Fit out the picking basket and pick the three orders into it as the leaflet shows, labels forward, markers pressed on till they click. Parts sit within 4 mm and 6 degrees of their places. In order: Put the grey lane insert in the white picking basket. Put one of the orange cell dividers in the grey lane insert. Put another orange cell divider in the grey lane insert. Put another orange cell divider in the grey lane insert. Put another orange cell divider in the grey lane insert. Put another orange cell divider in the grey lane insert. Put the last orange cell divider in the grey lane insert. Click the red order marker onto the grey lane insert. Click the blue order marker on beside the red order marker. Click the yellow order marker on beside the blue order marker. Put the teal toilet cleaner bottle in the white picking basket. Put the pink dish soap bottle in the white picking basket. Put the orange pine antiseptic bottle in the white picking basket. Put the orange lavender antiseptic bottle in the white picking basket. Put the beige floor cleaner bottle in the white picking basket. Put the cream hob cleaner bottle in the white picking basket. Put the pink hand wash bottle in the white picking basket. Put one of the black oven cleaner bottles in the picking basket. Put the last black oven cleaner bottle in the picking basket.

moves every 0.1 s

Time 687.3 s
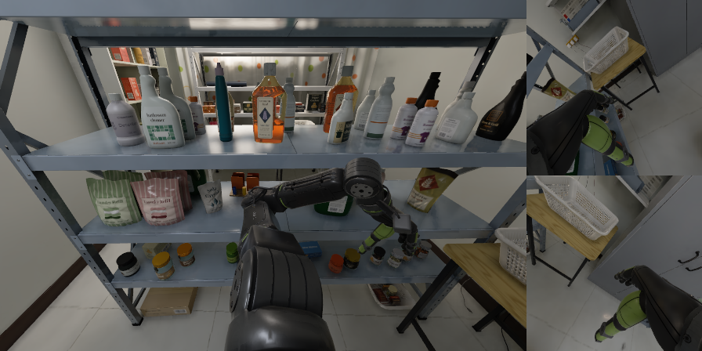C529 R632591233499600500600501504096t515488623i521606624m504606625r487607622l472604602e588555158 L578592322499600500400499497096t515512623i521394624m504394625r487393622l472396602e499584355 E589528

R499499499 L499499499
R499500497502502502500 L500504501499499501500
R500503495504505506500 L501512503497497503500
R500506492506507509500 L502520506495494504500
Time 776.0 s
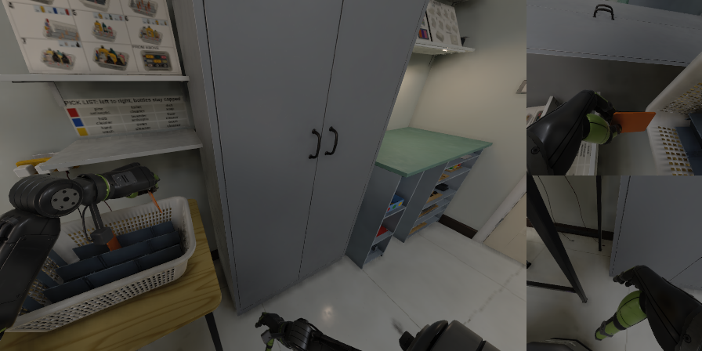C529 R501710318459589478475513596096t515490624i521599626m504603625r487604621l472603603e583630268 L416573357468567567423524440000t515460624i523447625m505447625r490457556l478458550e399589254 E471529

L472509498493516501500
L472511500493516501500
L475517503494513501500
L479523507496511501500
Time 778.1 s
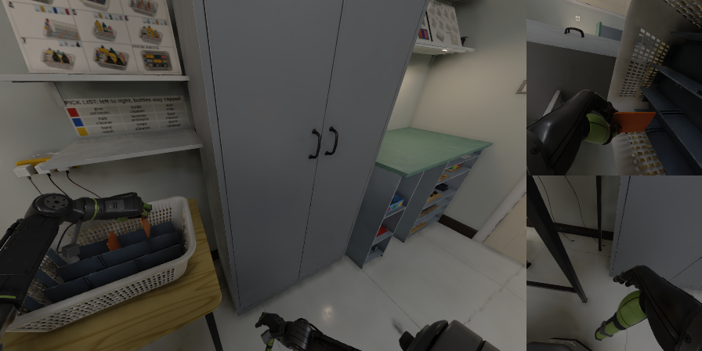C529 R501710318459589478475513596096t515490624i521599626m504603625r487604621l472603603e584630268 L397604366487576563407513465000t515460624i523447625m505447625r490457556l478458550e404583261 E471529

L500504499
L501504499
L500504499
L500504499
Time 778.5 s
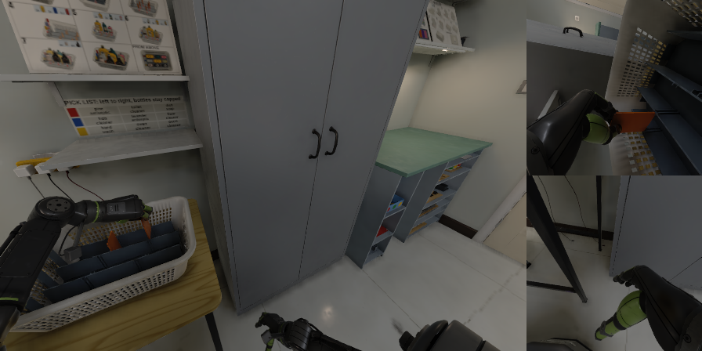C529 R501710318459589478475513596096t515490624i521599626m504603625r487604621l472603603e584630268 L397607366487576563407513465000t515460624i523447625m505447625r490457556l478458550e404584261 E471529

L500504499
L500505499
L500505499
L500504499
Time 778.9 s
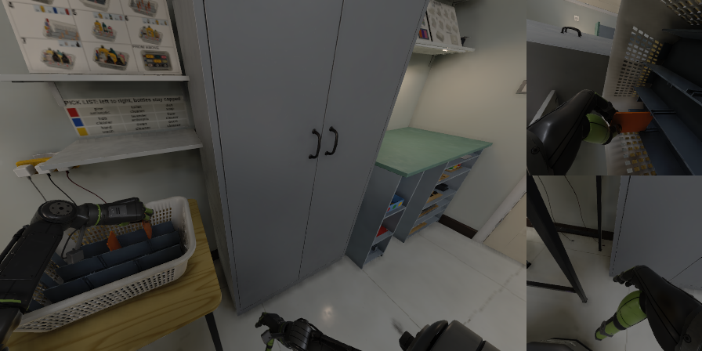C529 R501710318459589478475513596096t515490624i521599626m504603625r487604621l472603603e584630268 L397609366487577563407513465000t515460624i523447625m505447625r490457556l478458550e404585261 E471529

L500503499
L500504499
L500504499
L500504499
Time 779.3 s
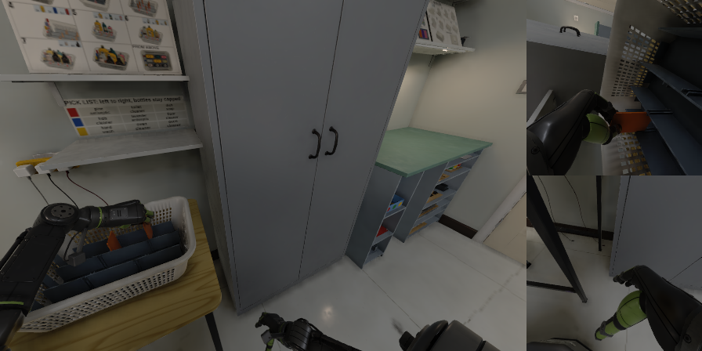C529 R501710318459589478475513596096t515490624i521599626m504603625r487604621l472603603e584630268 L397612366487576563407513465000t515460624i523447625m505447625r490457556l478458550e405586261 E471529

L501504499
L501505498
L500504498
L499504499
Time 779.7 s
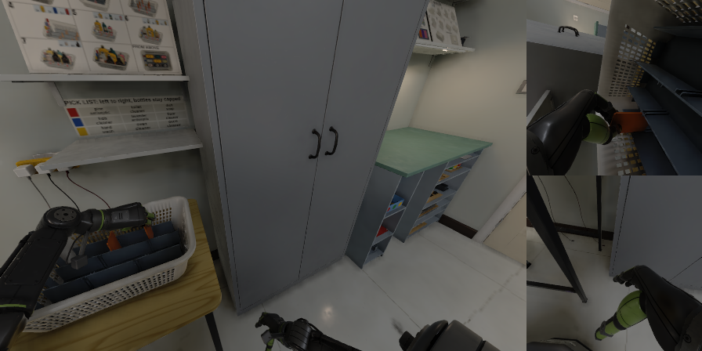C529 R501710318459589478475513596096t515490624i521599626m504603625r487604621l472603603e584630268 L397614365487576563407513465000t515460624i523447625m505447625r490457556l478458550e405587260 E471529

L500504499
L501504499
L500504499
L500504499
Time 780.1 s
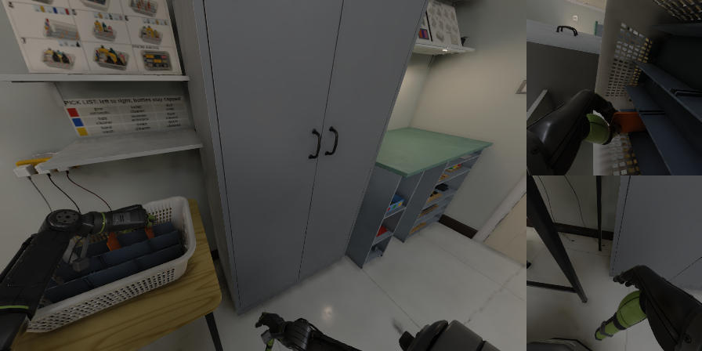C529 R501710318459589478475513596096t515490624i521599626m504603625r487604621l472603603e584630268 L397616366487576563407513465000t515460624i523447625m505447625r490457556l478458550e406587261 E471529

L500505499
L500505499
L500504499
L501504499
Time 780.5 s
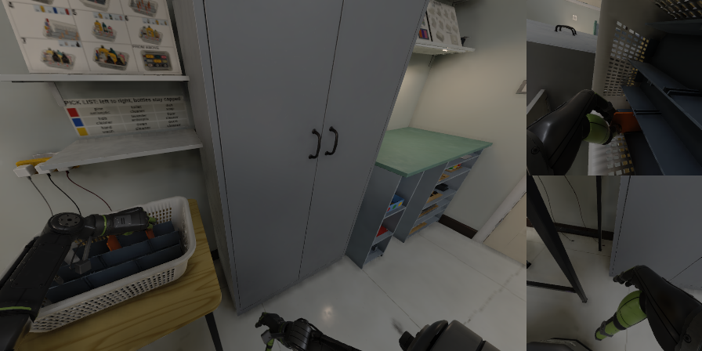C529 R501710318459589478475513596096t515490624i521599626m504603625r487604621l472603603e584630268 L397619366487576563407513465000t515460624i523447625m505447625r490457556l478458550e406588261 E471529

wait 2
L500499499
hold
Lt500485494i499506498m500506497
Lt500494498i500502499m500502499
Lt500501500i500499500m500499500
Lt500503500i500497500m500497500
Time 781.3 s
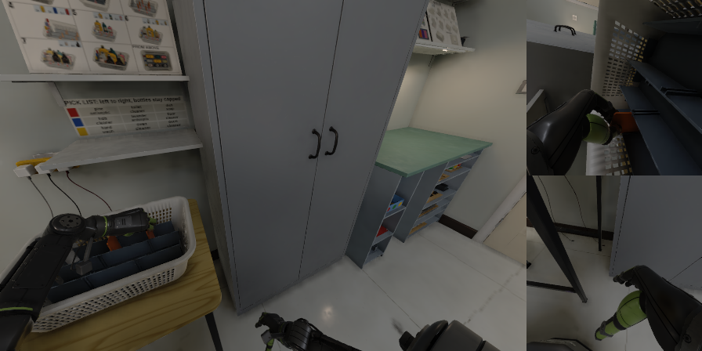C529 R501710318459589478475513596096t515490624i521599626m504603625r487604621l472603603e584630268 L397620366487576563407513465000t515461624i523446625m505446625r490457556l478458550e406588261 E471529

Lt500505500i500495500m500495500
Lt500508500i500491500m500492500r500501502l500501501
Lt500506500i500493500r500502506l501502505
Lm501496500r500501505l500502504
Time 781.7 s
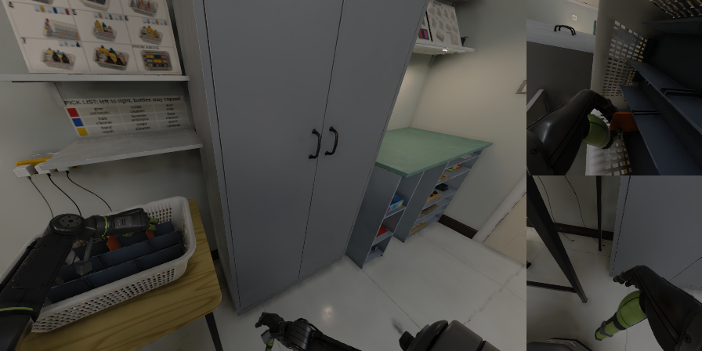C529 R501710318459589478475513596096t515490624i521599626m504603625r487604621l472603603e584630268 L397620366487576563407513465015t514468624i523438625m506438625r490458558l478459552e406588261 E471529

L500498499r500501503l501501506
L500490499r500502504
L500480499l501501504
L501474497r500501503l500500502
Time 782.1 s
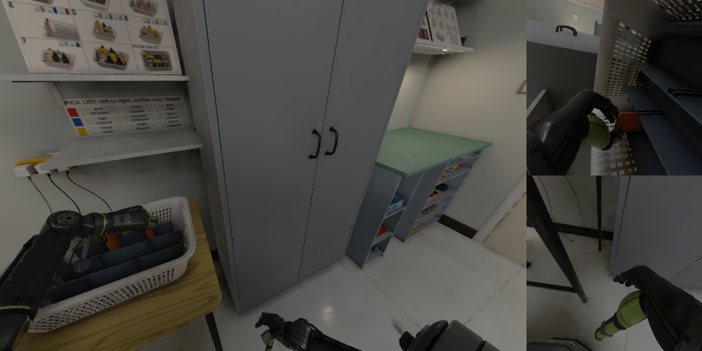C529 R501710318459589478475513596096t515490624i521599626m504603625r487604621l472603603e584630268 L398616366487576563407513465017t515469624i523437625m506437625r490461564l479461558e406587261 E471529

L502470495r500500502
L504464492l500500501
L506457490500498500500r500499501
L509462492501492500500
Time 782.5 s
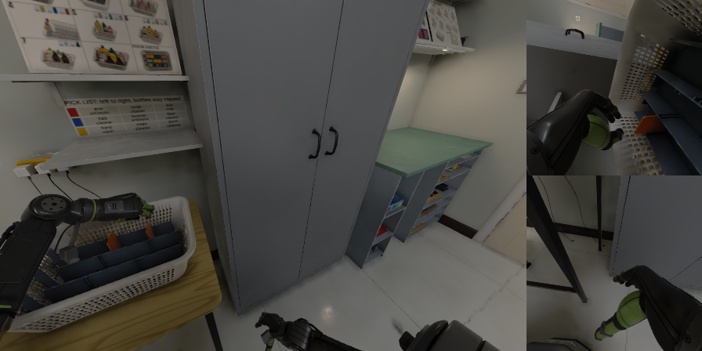C529 R501710318459589478475513596096t515490624i521599626m504603625r487604621l472603603e584630268 L399601363486576563408513464017t515469624i523437625m506437625r490460565l479461560e402585258 E471529

L513472496501487500500e491503490
L514483499501484500500e494506491
L513489502502483500500
L513492503502483500500
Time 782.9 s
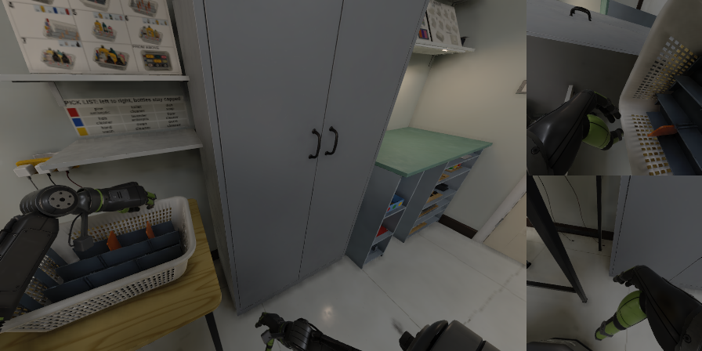C529 R501710318459589477475513596096t515490624i521599626m504603625r487604621l472603603e584630268 L404592362472575559418513444017t514469624i523437625m506437625r490460566l479461560e400588255 E471529

L513491503502483500500
L513492502502483500500
L513492502502482500500
L513492503502482500500
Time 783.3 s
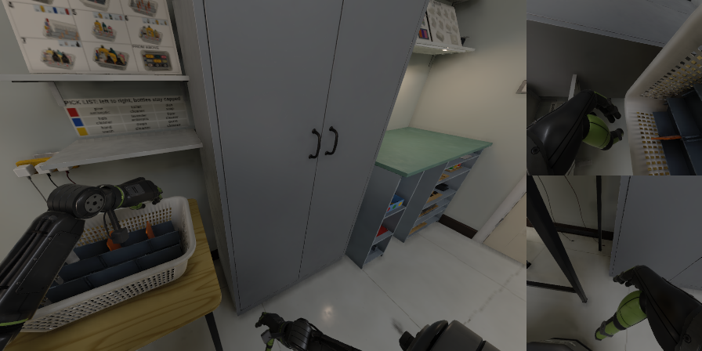C529 R501710318459589478475513596096t515490624i521599626m504603625r487604621l472603603e584630268 L409589364457574552436515425017t514469624i523437625m506437625r490460566l479461560e402590257 E471529

L513492503502482500500
L512492503502483500500
L511491503502483500500
L512491503501482501500
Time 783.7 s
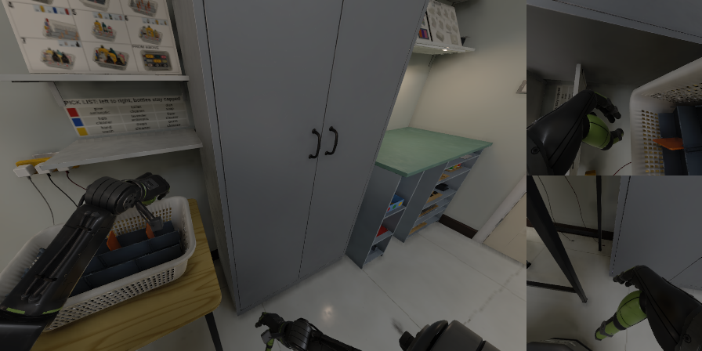C529 R501710318459589478475513596096t515490624i521599626m504603625r487604621l472603603e584630268 L414586365444573540458517411017t514469624i523437625m506437625r490460566l479461560e409590262 E471529

L512492503501482501500
L511492503502483500500
L511492503502484500500
L509494502501487500500
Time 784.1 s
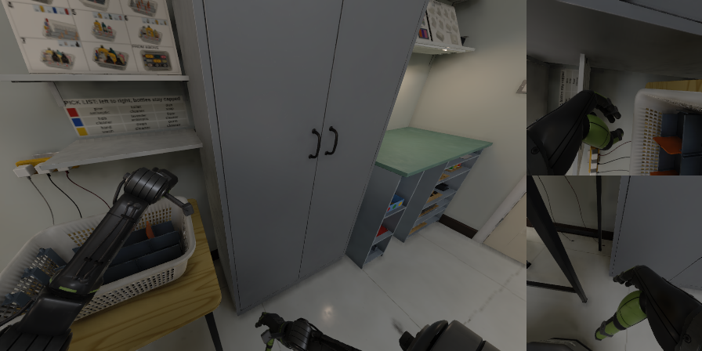C529 R501710318459589478475513596096t515490624i521599626m504603625r487604621l472603603e583630268 L418583366435572526483519403017t514469624i523437625m506437625r490460566l479461560e418586270 E471529

L507495501501490501500e511490509
L503496499501494501500e504492505
hold
hold
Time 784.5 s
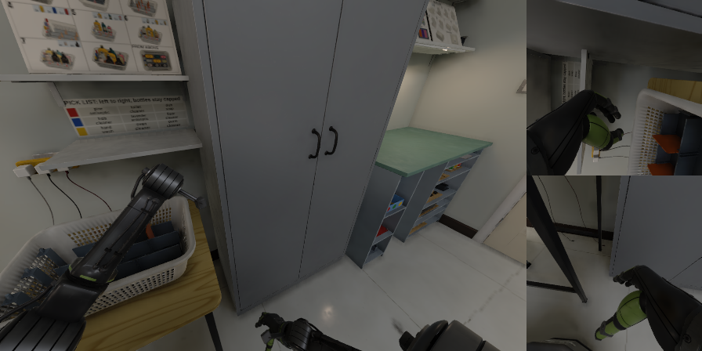C529 R501710318459589478475513596096t515490624i521599626m504603625r487604621l472603603e583630268 L420582367433571520492520402017t514469624i523437625m506437625r490460566l479461560e421584272 E471529

hold
hold
B497501502
B491503505
B483505510
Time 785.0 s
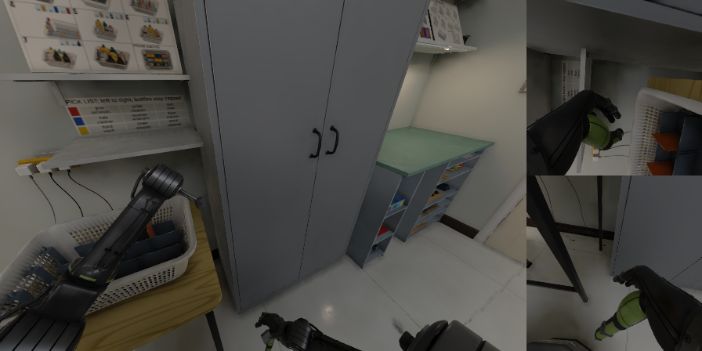C529 R501710317459588477475513596096t515490624i521599626m504603625r487604621l472603603e584630267 L420582366433571520492519402017t514469624i523437625m506437625r490460566l479461560e421583271 E471529

B476506514
B469508518
B463510522
B457512525
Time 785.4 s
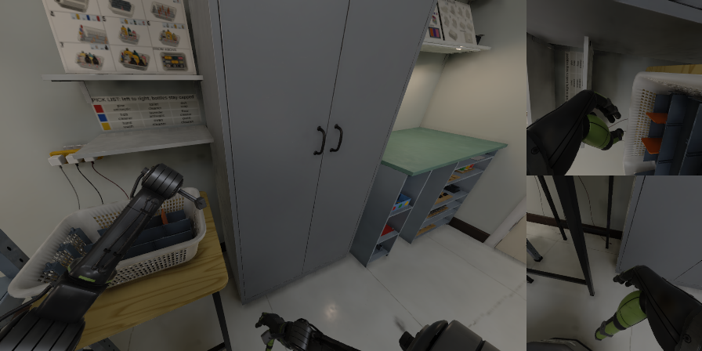C529 R501710317459589477475513596096t515490624i521599626m504603625r487604621l472603603e584630267 L420582366433571520492520402017t514469624i523437625m506437625r490460566l479461560e421584271 E471529

B452513528
B448514531
B443515534
B438515536
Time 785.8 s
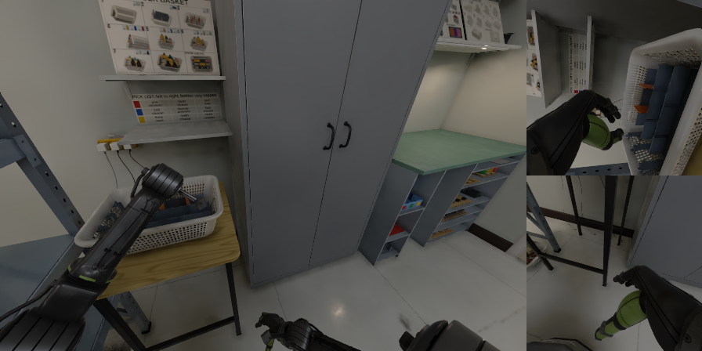C529 R501710317459589477475513596096t515490624i521599626m504603625r487604621l472603603e584630267 L420582366433571520492520402017t514469624i523437625m506437625r490460566l479461560e421584271 E471529

B436516537
B434517539
B433517539
B432517540
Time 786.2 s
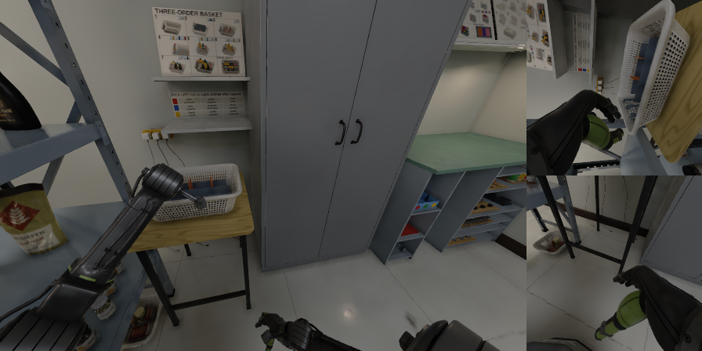C529 R501710318459589478475513596096t515490624i521599626m504603625r487604621l472603603e584630268 L420582367433571520492520402017t514469624i523437625m506437625r490460566l479461560e421584272 E471529

B431517541
B432517540
B434517538
B436516537
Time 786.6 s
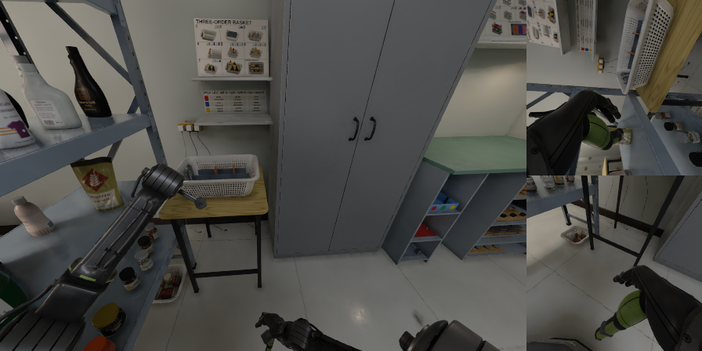C529 R501710318459589478475513596096t515490624i521599626m504603625r487604621l472603603e584630268 L420582367433571520492520402017t514469624i523437625m506437625r490460566l479461560e421584272 E471529

B440515535
B443515534
L500499500 B448514531
B453512527
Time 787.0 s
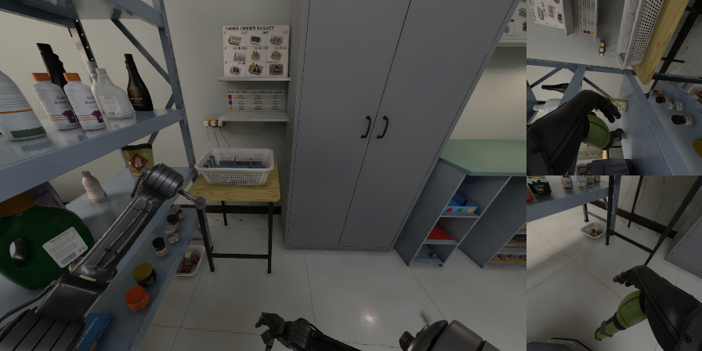C529 R501710319459589478475513596096t515490624i521599626m504603625r487604621l472603603e583630269 L420581367433571520492520402017t514469624i523437625m506437625r490460566l479461560e421584273 E471529

B459511524
B464510521
B471508518
B477506514
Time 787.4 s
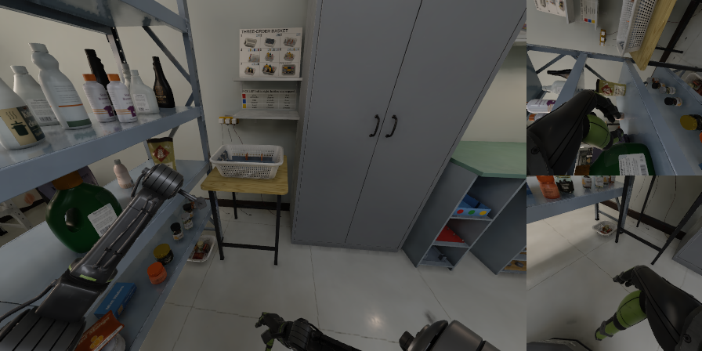C529 R501710319459589478475513596096t515490624i521599626m504603625r487604621l472603603e583630268 L420581367433571520492520402017t514469624i523437625m506437625r490460566l479461560e421584273 E471529

B484504509
B491503505
hold
hold
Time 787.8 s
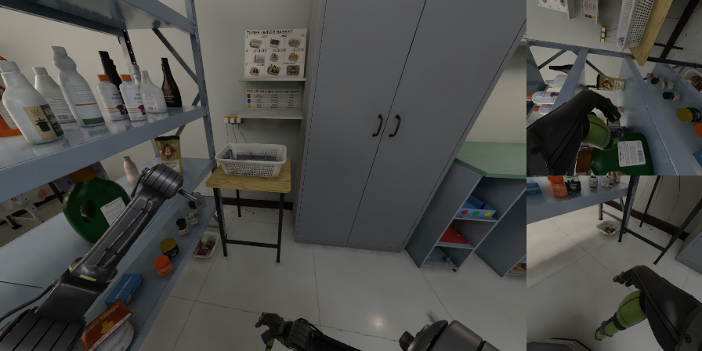C529 R501710318459589478475513596096t515490624i521599626m504603625r487604621l472603603e583630268 L420581367433571520492520402017t514469624i523437625m506437625r490460566l479461560e421584273 E471529

hold
hold
hold
L496499485502495500500t501498500i500503500m500503500
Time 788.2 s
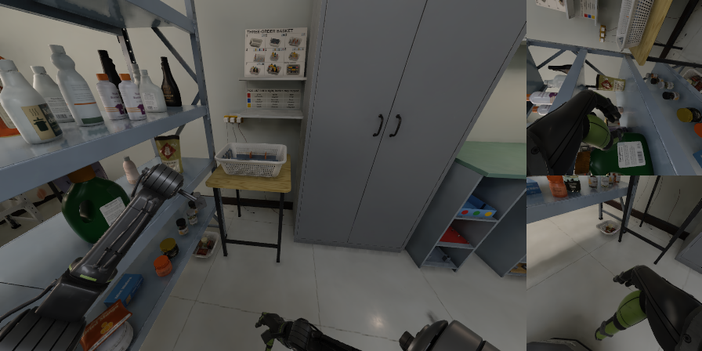C529 R501710318459589477475513596096t515490624i521599626m504603625r487604621l472603603e583630268 L420582367433571520492520402017t514469624i523437625m506437625r490460566l479461560e421583272 E471529

L492501472503490500500t501497500i500502500m500502500l500500499
L489502462504486500500t500498500i500502500m500502500l501500500
L487502456505484501500t500495499i500503499m500502499l500500499
L486503453506483501500t500501500i501500500m500499500l500500501
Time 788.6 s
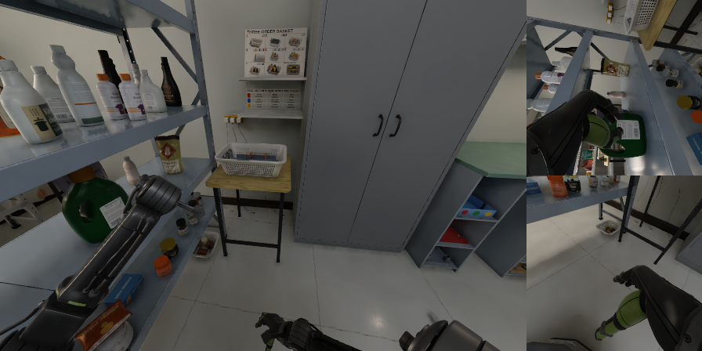C529 R501710318459589477475513596096t515490624i521599626m504603625r487604621l472603603e583630268 L416582352429570512510526404011t515466624i523440625m506440625r490460566l479461559e417591267 E471529

L486503452505482500500t501495499i500503499m500503499r500500499l500500499
L487503453505482500500t501489496i499505498m499506498r500500497l501500497
L487502453505482501500t502485495i498507498m499507497l501500497
L486502453505482501500t499505502i500497501m500497501r500500502l500500501e501519487
